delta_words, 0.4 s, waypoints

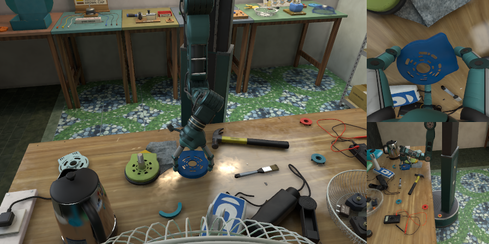R 31 704 724, 1 100 0, 87 -1 50, 121, tips 0 -70 153, 59 34 153, -60 34 153. Base. Camera 766, 0 59 81, 100 0 0

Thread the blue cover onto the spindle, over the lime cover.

R left 95 up 50 away 4 tipaway 1 ccw 1 close 15t500511501i486492501m515492501 B500500500
